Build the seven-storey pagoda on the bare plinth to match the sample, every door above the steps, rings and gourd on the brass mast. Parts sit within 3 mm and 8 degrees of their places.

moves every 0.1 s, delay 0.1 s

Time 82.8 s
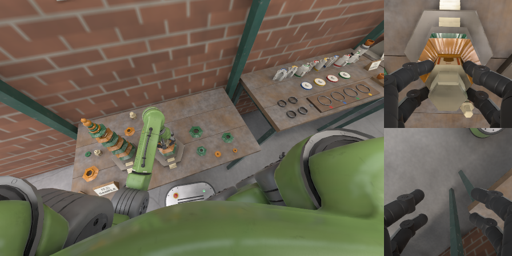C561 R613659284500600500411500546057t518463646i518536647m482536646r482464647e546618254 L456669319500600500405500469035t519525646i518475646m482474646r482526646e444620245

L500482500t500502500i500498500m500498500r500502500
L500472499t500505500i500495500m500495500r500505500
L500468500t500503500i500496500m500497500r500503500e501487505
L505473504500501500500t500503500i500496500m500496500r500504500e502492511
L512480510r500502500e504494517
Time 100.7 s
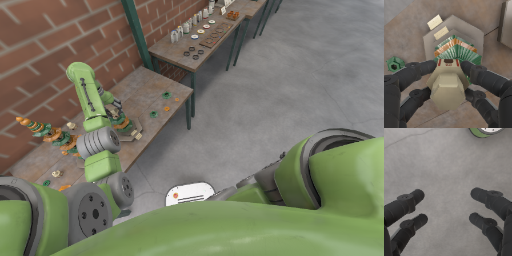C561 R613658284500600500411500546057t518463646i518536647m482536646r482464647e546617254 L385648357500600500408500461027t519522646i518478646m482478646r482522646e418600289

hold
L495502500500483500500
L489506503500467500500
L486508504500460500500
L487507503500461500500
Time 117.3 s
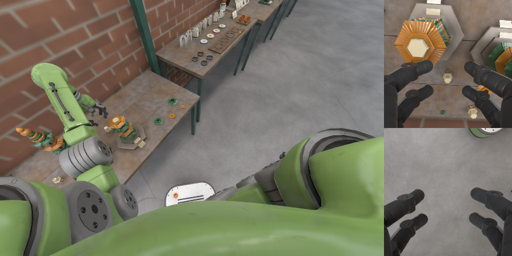C561 R613658284500600500411500546057t518463646i518536647m482536646r482464647e546618254 L375636339499600500446500416038t518528647i518473646m482473646r482528647e416594277

B555499522
B558498523
B560498524
B561499524
B562499524
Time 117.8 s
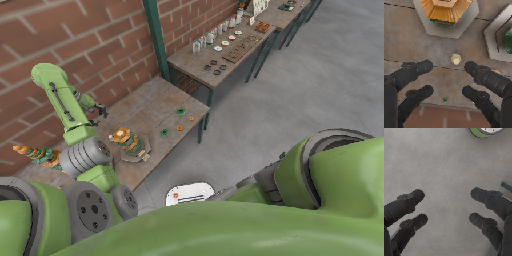C561 R613658284500600500411500546057t518463646i518536647m482536646r482464647e546618254 L375636339499600500446500416038t518528647i518473646m482473646r482528647e417594277

B561499524
B560499524
B558499524
B556499523
B553499521
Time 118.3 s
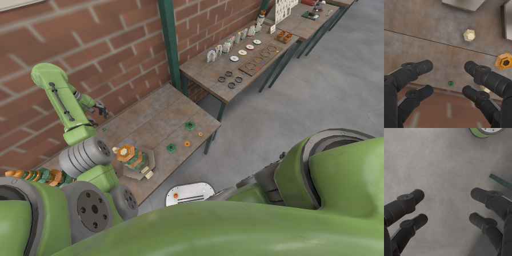C561 R613658284500600500411500546057t518463646i518536647m482536646r482464647e546618254 L375636338499600500446500416038t518528647i518473646m482473646r482528647e417594277

B550498520
B546498518
B541499516
B535499514
B530499512
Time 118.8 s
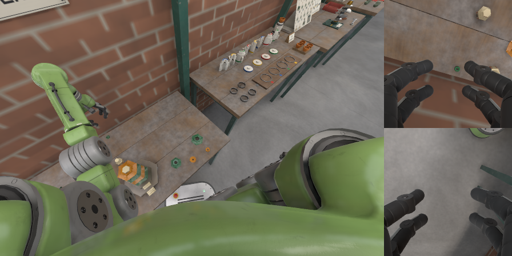C561 R613658284500600500411500546057t518463646i518536647m482536646r482464647e546618253 L375636338499600500446499416038t518528647i518473646m482473646r482528647e416594276

B524499510
B518500507
B511500505
hold
hold
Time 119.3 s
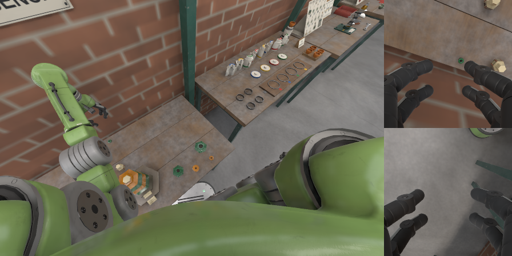C561 R613658284500600500411500546057t518463646i518536647m482536646r482464647e546618253 L375636338499600500446499416038t518528647i518473646m482473646r482528647e417594276

hold
hold
hold
L494507496
L487515491
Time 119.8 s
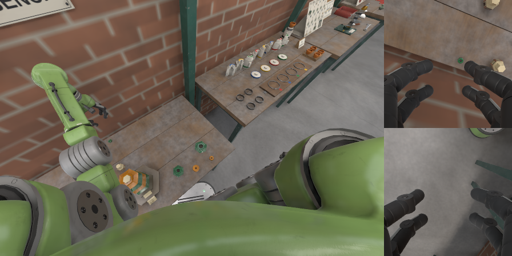C561 R613658284500600500411500546057t518463646i518536647m482536646r482464647e546618254 L375636338499600500446500416038t518528647i518473646m482473646r482528647e417594277

L478524485
L471531480
L465538476
L461541474500501500500
L460542473
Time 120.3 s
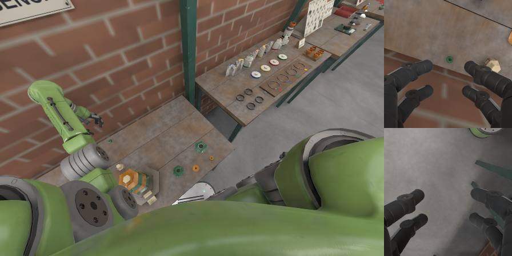C561 R613658284500600500411500546057t518463646i518536647m482536646r482464647e546618254 L362650330500600500446500416038t518528647i518473646m482473646r482528647e412603273

L460543473
L460543472501501501500
L460542472
L464540474
L468537476
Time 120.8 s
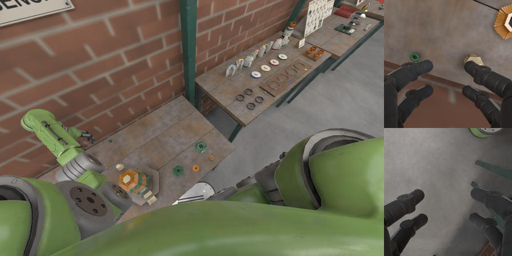C561 R613658284500600500411500546057t518463646i518536647m482536646r482464647e546618254 L341673316501600500444500417038t518528647i518473646m482473646r482528647e401612269

L475529481
L483520487
L492510493
hold
L500500500
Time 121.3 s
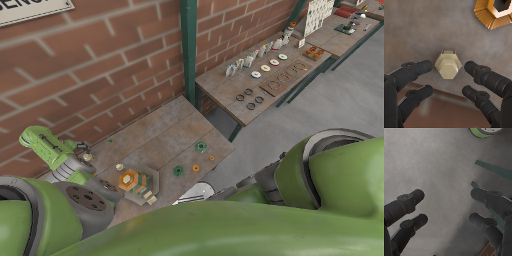C561 R613658284500600500411500546057t518463646i518536647m482536646r482464647e546618254 L329687307501600500444500417038t518528647i518473646m482473646r482528647e394614267

hold
L500502500
L500509500500501500500
L501518500
L501525500
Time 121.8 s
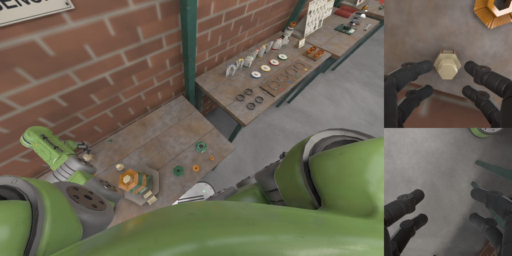C561 R613658284500600500411500546057t518463646i518536647m482536646r482464647e546618254 L329688307500600500444500417038t518528647i518473646m482473646r482528647e394614268

L501529499t500496500i500502501m500502501r500497500
L500524500t500491500i500507501m500507501r500491500
L500517500t500497499i500505500m500505500r500495500
L500508500t500494498i500509498m500509498r500491498
Lt500488496i500516495m500515495r500485495
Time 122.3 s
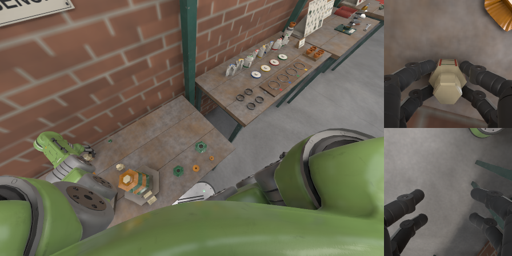C561 R613658284500600500411500546057t518463646i518536647m482536646r482464647e546618254 L329701308500600500443500418028t518522647i518478647m482477647r482522647e392615269

Lt500487496i500518494m500517494r500482494
Lt500488496i500517494m500517494r500483494
Lt500488496
Li500518493r500483494
Lm500518493r500483493
Lt500487495i500519492r500482493
L500499499
L500492499i500520492m500519492r500481492
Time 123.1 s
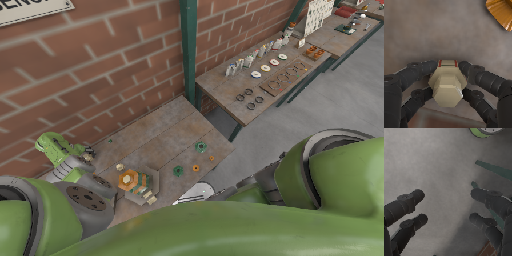C561 R613658284500600500411500546057t518463646i518536647m482536646r482464647e546618254 L329701308500600500443500418024t518519646i518480646m482480646r482519646e392615269

L501484500t500486495
L504475503500498500500i500521492m500520493r500480492
L508470507500495500500t500485494i500522491m500521492r500479491
L516468516500490500500t500484493i500523490m500522491r500477490
L525468524500486499500
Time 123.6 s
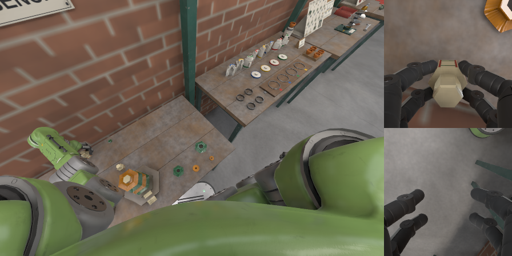C561 R613658284500600500411500546057t518463646i518536647m482536646r482464647e546618254 L332690310499600500448500415023t519519646i518480646m482480646r482519646e395615268

L529471528499485499500
L528476526499487499500e513496510
L522482521500490499500
L515488515500494499500
L508494508
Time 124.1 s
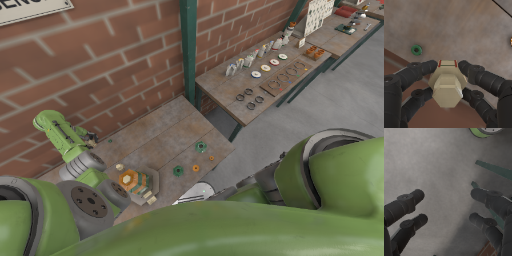C561 R613658284500600500411500546057t518463646i518536647m482536646r482464647e546618254 L344677322500600500468500405023t519519646i518480646m482480646r482519646e403613272

L503498502
L501499500
hold
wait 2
R500499499 L500498499
R500494499e500493500 L500493499e501494499
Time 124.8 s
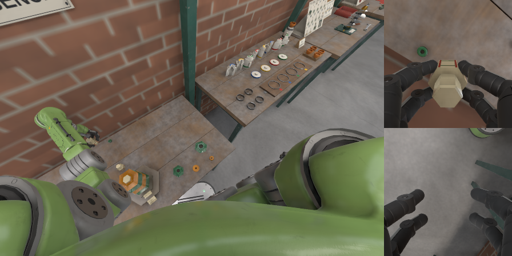C561 R613658284500600500411500546057t518463646i518536647m482536646r482464647e546618254 L346676324500600500469500405023t519519646i518480646m482480646r482519646e403612273

R501487499e500486500 L500486500e501487499
R501480499e501480500 L500479500e501481500
R500476499e501477500 L501475499e501479499
R500477500e500477500 L501476499e501478499
R500478500e500478500 L500477500e500477500
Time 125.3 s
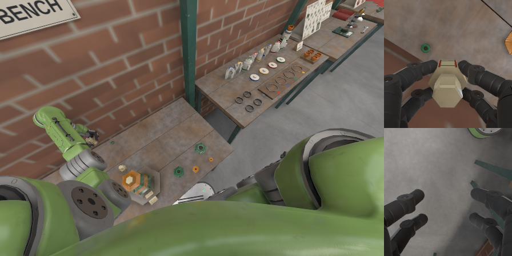C561 R613657284500600500411500546057t518463646i518536647m482536646r482464647e546618254 L346674324500600500469500405023t519519646i518480646m482480646r482519646e403613273

R500479500e500479500 L500479500e500478500
R501480499e500479500 L500479500t499484494i501524490m501522491r501478491e501478499
R501480499e500478500 L501479499e501478499
R500478499e500477500 L500477499e501477499
R500478499e500478500 L500477499e501478499
